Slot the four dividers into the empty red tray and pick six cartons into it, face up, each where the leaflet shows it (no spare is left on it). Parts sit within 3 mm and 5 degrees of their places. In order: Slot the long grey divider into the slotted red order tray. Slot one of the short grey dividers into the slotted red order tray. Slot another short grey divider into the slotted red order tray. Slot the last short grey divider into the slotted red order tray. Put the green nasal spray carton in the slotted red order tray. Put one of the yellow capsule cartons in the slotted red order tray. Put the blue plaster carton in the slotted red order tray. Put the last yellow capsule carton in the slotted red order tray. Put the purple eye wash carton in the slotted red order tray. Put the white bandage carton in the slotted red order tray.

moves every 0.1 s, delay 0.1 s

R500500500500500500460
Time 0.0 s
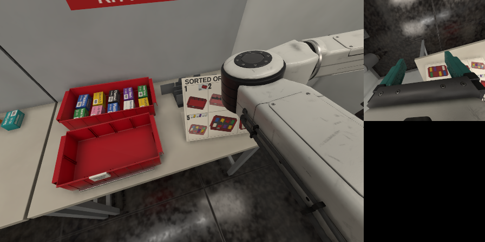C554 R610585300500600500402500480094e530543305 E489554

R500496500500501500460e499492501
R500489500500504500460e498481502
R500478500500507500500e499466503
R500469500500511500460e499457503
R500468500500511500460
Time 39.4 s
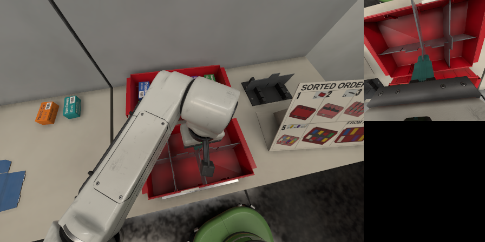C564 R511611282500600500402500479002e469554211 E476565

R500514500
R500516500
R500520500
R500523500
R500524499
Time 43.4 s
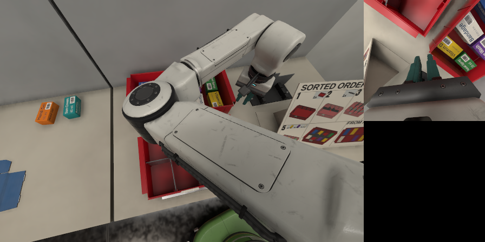C564 R558616331500600499416500555017e487560284 E476565

R540499541500519499500e538490541
R540500541501519499500e541491537
R540500541501519500500e543491534
R541500540501520500500e545491531
R542500538501520500500e548491528
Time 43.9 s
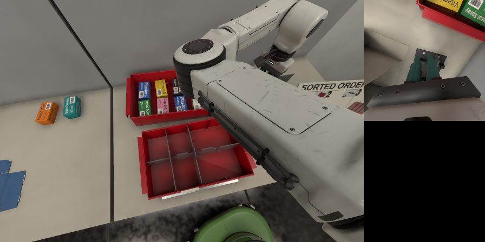C564 R582616354500600499444501583017e513554309 E476565

R544499536501519499500e549491524
R545500533501518500500e552491521
R543501530501517500500e552493517
R538503526501516500500e547495511
R526507519501511499500e534498506
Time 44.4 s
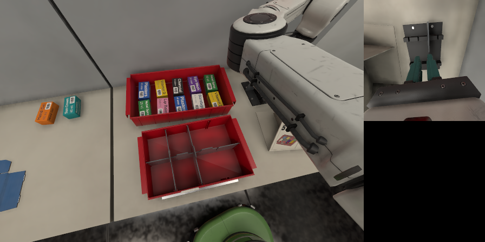C564 R602617369500600499470501596017e535550319 E476565

R514508511501506499500
R504506505501502500500
hold
hold
hold
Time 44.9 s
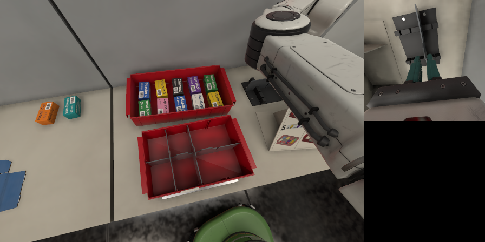C564 R608620373500600500478500598017e546550320 E476565

hold
R500505500
R500512500
R500521499
R499527500
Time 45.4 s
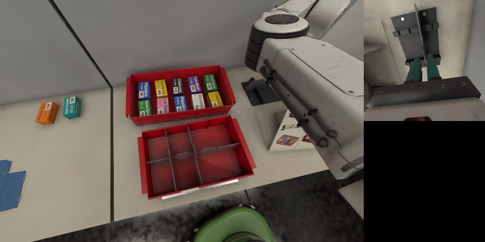C564 R608623373500600500478500598017e546551320 E476565

R500524500
R500517500
R500508500
hold
hold
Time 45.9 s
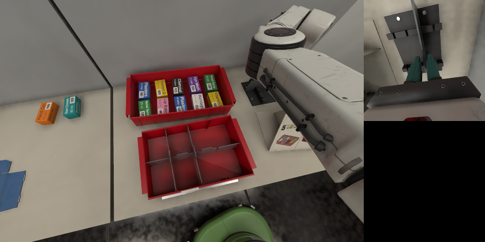C564 R608632373500600500478500598017e549557319 E476565

R500499500500500500483
hold
hold
hold
hold
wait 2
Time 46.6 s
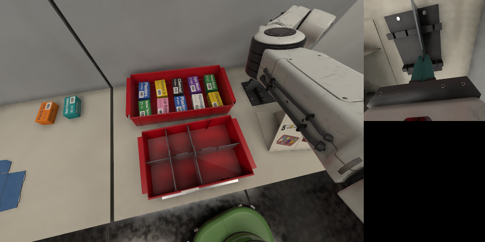C564 R608632373500600500478500598002e549557319 E476565

hold
R500493500
R500485500
R500473500
R500464499e491481505
R499456499e490477506
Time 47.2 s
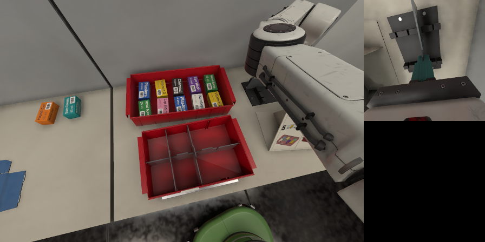C564 R608627373500600500478500598002e547554319 E476565

R497455497500499500500e489478505
R493456491500495500500e482481502
R486459483500491500500e474483500
R478470475500487500500e464491495
R472482468499483500500e459499490
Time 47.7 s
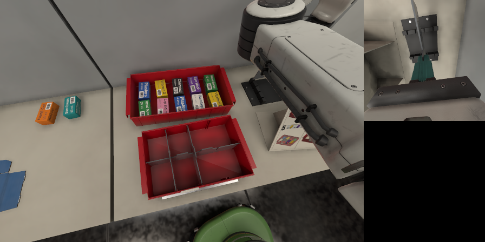C564 R605604370500600501472499596002e538543321 E476565

R468493464499481500500e457505486
R468498463499481500500e458509483
R468500463499481500500e460510481
R468500463499481500500e461510479
R467501462499481500500e462510477
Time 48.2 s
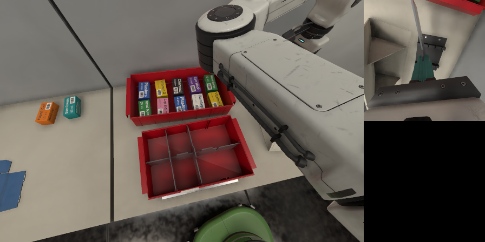C564 R589599352500600501443499582002e516546313 E476565

R467501462499480500500e464510475
R468501463499480500500e465510473
R468501463499481500500e467510471
R468500463499481500500e467507469
R468500463499480500500e465494469
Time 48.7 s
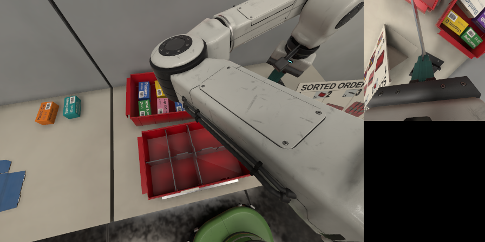C564 R572599333500600501418500557002e497550300 E476565

R468501463499480500500e466492467
R468500463499481500500e468498463
R468500463499481500500e471505459
R468500463499481500500e472506455
R468500463500481500500e472495453
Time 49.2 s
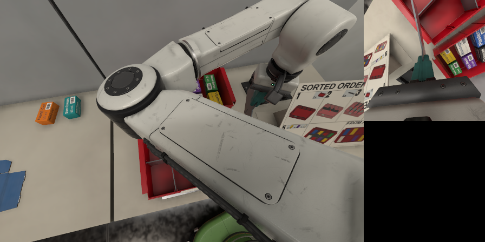C564 R554599311500600500403500522002e477550276 E476565

R468500463500481500500e472485451
R468501464499481500500e475488447
R469503465499481500500
R473511469500484500500
R479519475500487500500
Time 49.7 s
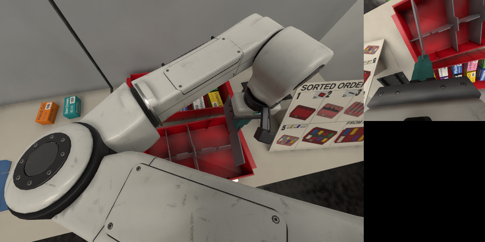C564 R537601292500600500401500488002e466548247 E476565

R487519485499492500500
R495515494
R499508499
R500503500
hold
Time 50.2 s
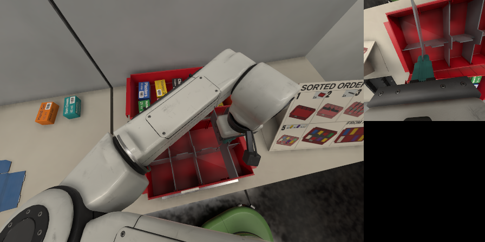C564 R533608287501600500402500479002e466551238 E476565

hold
hold
R500503500
R500508500
R500512500
R500514500
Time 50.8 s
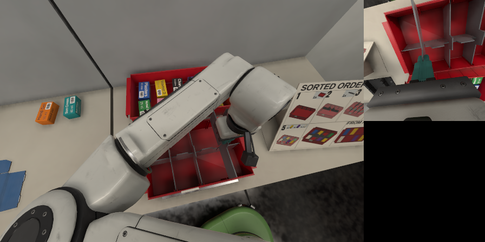C564 R533611287500600500402500479002e466552238 E476565

R500515500
R500516500
R500519500
R500522499e503508497
R500525500e503509497
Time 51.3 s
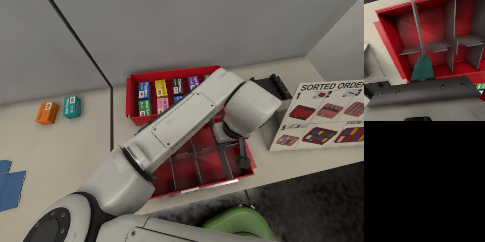C564 R533620287500600500402500479002e468557236 E476565

R500524500e504510497
R500521500e504509497
R500517500e503507498
R500513500
R500509499
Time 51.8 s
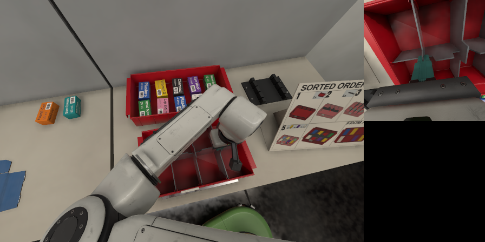C564 R533632287501600500402500479002e469562235 E476565

R500504499
hold
hold
R501501500500500500515
hold
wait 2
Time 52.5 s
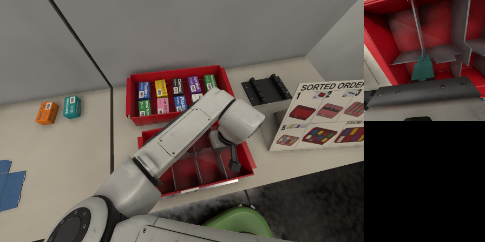C564 R533633287500600500402500479006e470562234 E476565

R500501500
hold
hold
hold
R500493500
R500485501
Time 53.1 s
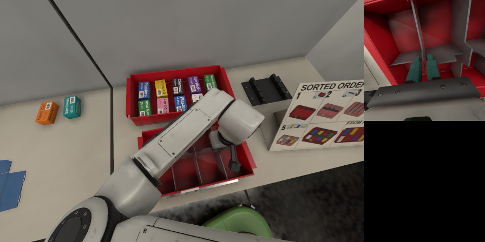C564 R533633287500600500402500479017e470563234 E476565

R500474505
R501466512
R501467526
R501475539500501500540
R501486549500502500540e505492544
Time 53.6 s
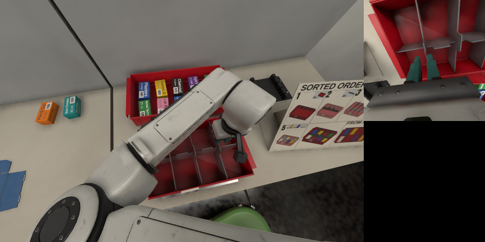C564 R533620293500600500402500479017e468558241 E476565

R502494553500502500540e509494546
R502499555500502500540e512497544
R502500556501502500534e514497542
R502500556
R502500556501502500500
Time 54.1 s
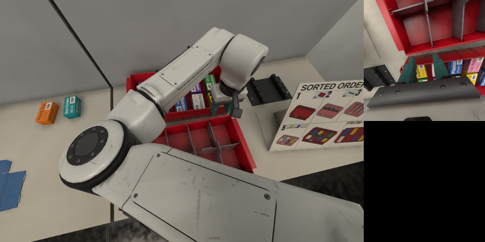C564 R533616320500600499402500482045e473555264 E476565

R502500556
R502500556501502501500
R501500556501502501500e523492538
R501501555e525491537
R501504553501501500500e527494534
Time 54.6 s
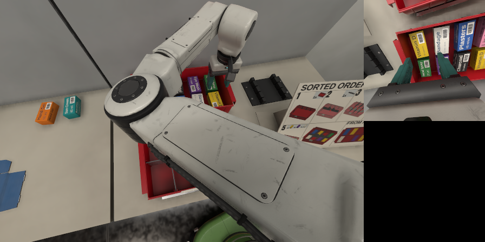C564 R534616349500600500401500486061e484553284 E476565

R501509550501502500500
R500519540
R500527528
R499526514
R499519505
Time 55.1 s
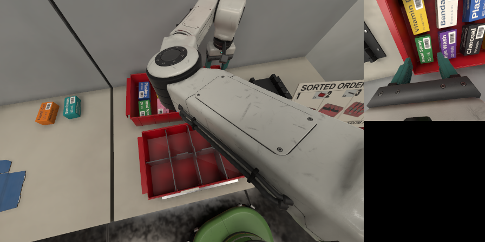C564 R535623372500600499401500488061e498554299 E476565

R499510501
hold
R500501500
hold
hold
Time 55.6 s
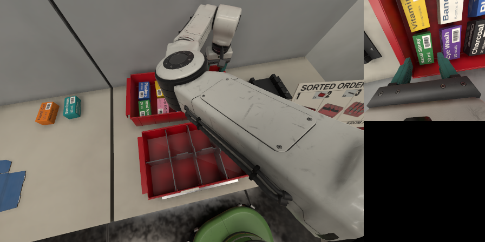C564 R535629374500600500401500488061e500556300 E476565

R500505500500501500500
R499511500
R499520500
R500527500e507510501
R500531500
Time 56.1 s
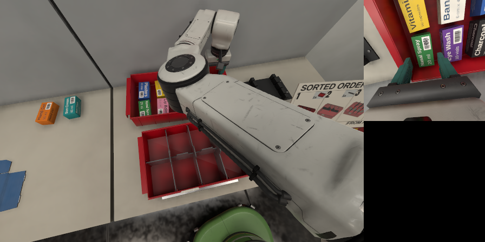C564 R534633374500600500401500489061e501559300 E476565

R500530500
R500524500
R500515500
R500507500
hold
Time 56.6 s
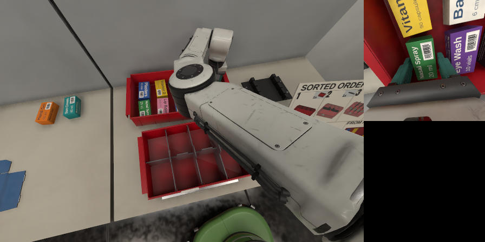C564 R534647374500600500401500489061e506564300 E476565

hold
R500499499500500500492
hold
hold
hold
R500500500500500500492
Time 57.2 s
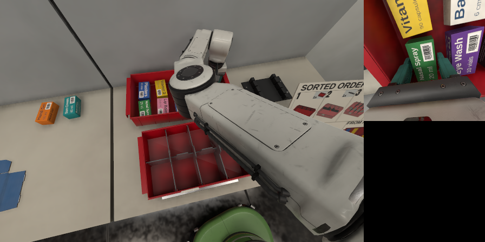C564 R534647374500600500401500489057e506565300 E476565

R500500500500500500492
hold
hold
R500500500500500500492
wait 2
R500493500
R500485500
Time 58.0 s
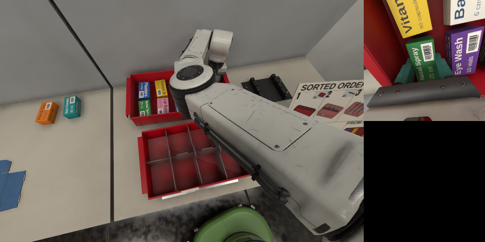C564 R534647373500600500401500489050e505564300 E476565

R500472500
R500462500e488480501
R500456500e487476502
R500454499
R501454493
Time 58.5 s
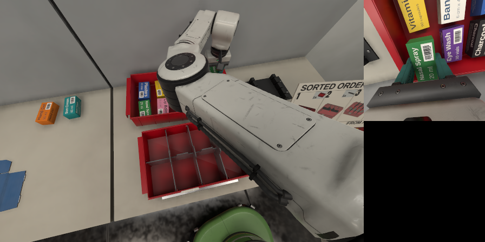C564 R534628373500600500401500489050e499555300 E476565

R502456484500499500500
R502468469499498500500
R503480456499498500500e473494476
R505491447499498500500e472500470
R505497444499498500500e474504468
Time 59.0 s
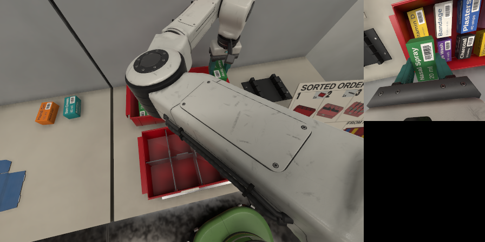C564 R536613359500600501401500486050e490550293 E476565

R505500443499498499500e477508467
R505501443499497500500e479508467
R505501443e482508467
R506501443499498500500e483507467
R505501443499498499500e485507466
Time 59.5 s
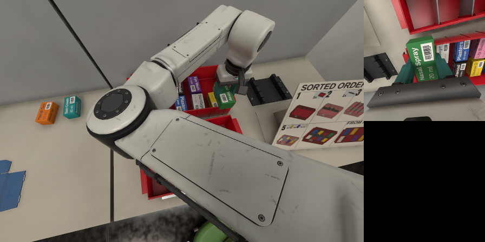C564 R538613327500600501402500482050e476554272 E476565

R505503444499497499500e488508467
R505509451e491510470
R505516460500498500500
R503518475
R501515489
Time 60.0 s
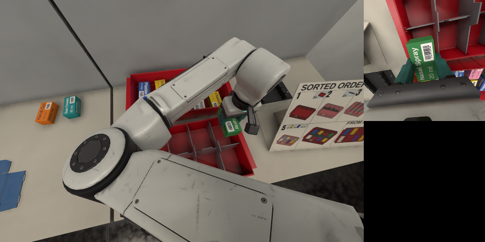C564 R541617305500600501402500478050e472558259 E476565

R500509497
hold
hold
hold
R500505500
R500511500
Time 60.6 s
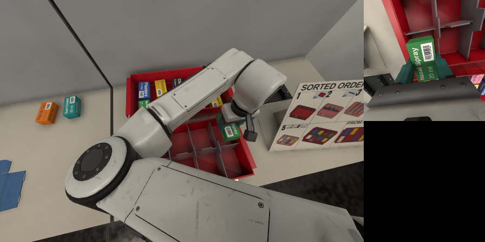C564 R541620303500600500402500478050e472560256 E476565

R501520500
R501526500
R500530500
R500530500e504511496
R500530499e505510497
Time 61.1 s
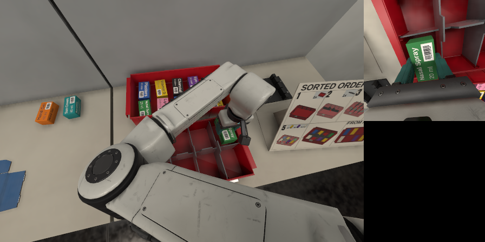C564 R541632304500600500402500478050e474565255 E476565

R500529499
R500523500
R500517500
R500511500
R500508500
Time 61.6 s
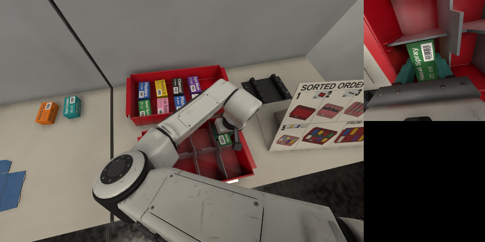C564 R541645303500600500402500478050e477571253 E476565

R500504500
hold
hold
R500501500500500500514
R500501500500500500505
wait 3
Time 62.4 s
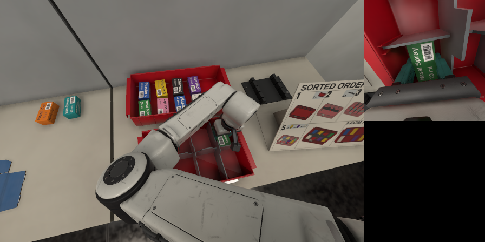C564 R541647304500600500402500478051e477572253 E476565

hold
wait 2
R500493500
R500485500
R500474499
R501464500
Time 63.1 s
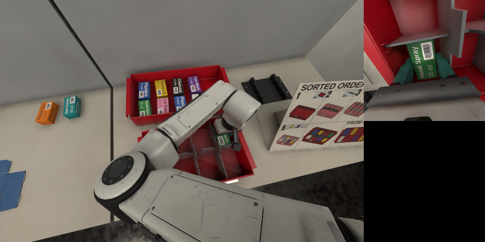C564 R541645303500600500402500478055e477571253 E476565

R500457501e492480508
R497456503
R490458508
R482462516499500500508
R472474525
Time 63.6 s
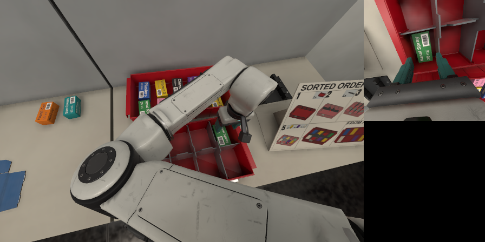C564 R539624305500600500402500478055e473561255 E476565

R465486532
R460495536e495485501
R459498537e497487504
R458500537501501500500e498489505
R459500537
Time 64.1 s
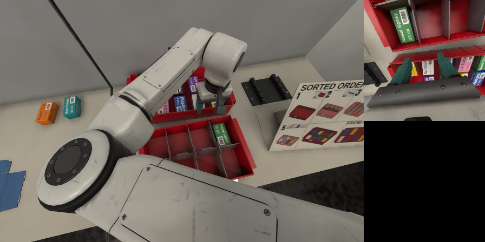C564 R521616321500600499402500478063e470552257 E476565

R459500537
R459500537
R459500537
R459499537e506493521
R459500537e508492524
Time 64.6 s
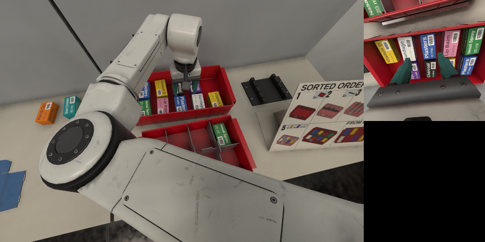C564 R499616340501600500402501479063e471550263 E476565

R459500537e510492526
R461504535
R464509533
R472520526
R480527518
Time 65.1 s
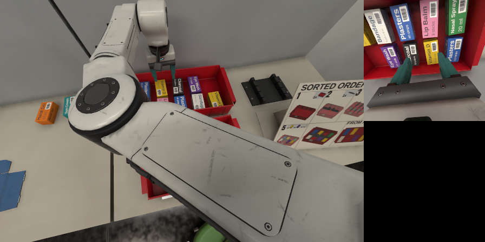C564 R478618359501600500402501479063e477547277 E476565

R489526509
R496518504
R500510500
R500504500
hold
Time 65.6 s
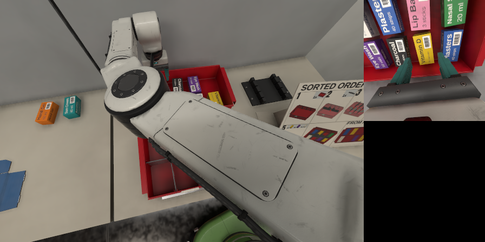C564 R472628364501600500402501479063e483552284 E476565

hold
hold
R500504500
R500511500
R501520501
R501527501
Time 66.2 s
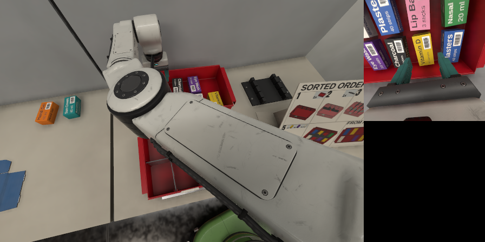C564 R472632364500600500402500479063e485554285 E476565

R501531500
R500530500
R500524500
R500516500
R500507500
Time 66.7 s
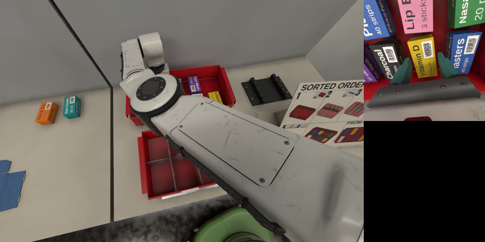C564 R472646364500600500402500479063e491561288 E476565

hold
hold
R500500499500500501492
hold
R500499500
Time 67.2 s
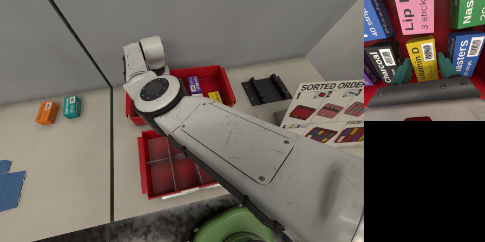C564 R472647364500600500402500479063e491561288 E476565

hold
R500499500500501500492
R500500500500501500492
R500500500500500500492
hold
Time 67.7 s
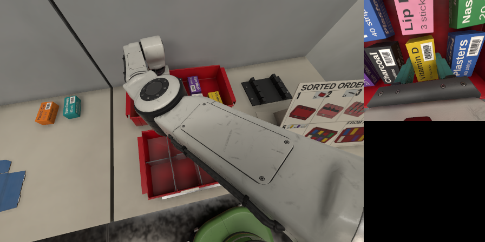C564 R472647364500600500402500480051e491561288 E476565

R500500500500500500492
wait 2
R500494500
R500487500e493491497
R500474500e488485495
R500465499e485482492
R501459499e484480492
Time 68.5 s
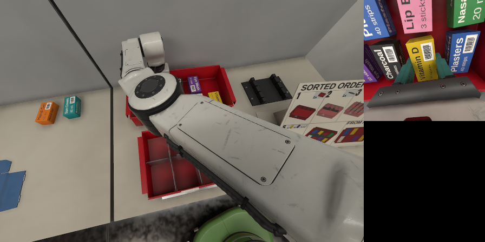C564 R472642364499600500402499480050e488558287 E476565

R501457499
R501456496
R503457491
R507464478
R511473465e476490465
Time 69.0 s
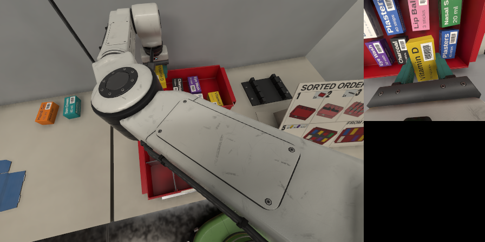C564 R473620362499600500402499480050e480548281 E476565

R514485455e476495457
R516495451499499499500e480500455
R517500449e484505455
R517500449e487505455
R518501448e489503455
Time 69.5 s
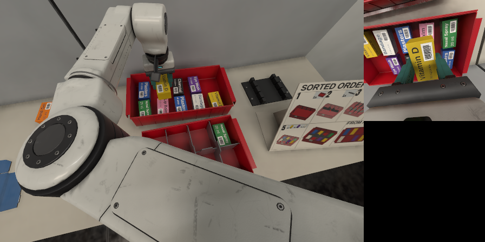C564 R481612338499600500402499479050e467546254 E476565

R518501449e491501455
R517501449
R517500449
R517501449
R517503451500499499500e501502457
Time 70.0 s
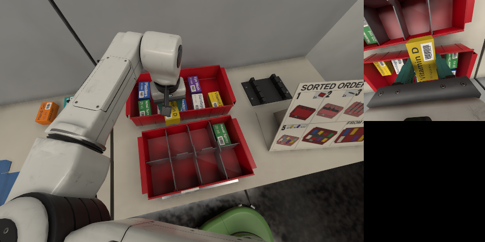C564 R489613314499600500402499479050e465547235 E476565

R515510458
R511517467
R507518480
R503514491
R502508498
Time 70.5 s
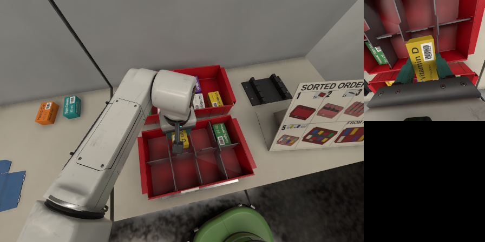C564 R496619294500600500402500478050e467551217 E476565

hold
R500500500
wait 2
R499504500
R499511500
R500520500
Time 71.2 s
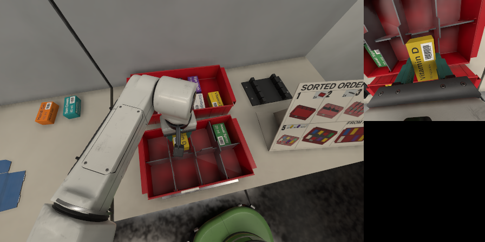C564 R496621294500600500402500478050e467552217 E476565

R501526500
R501530500
R500531500
R500530500e505512502
R500528500
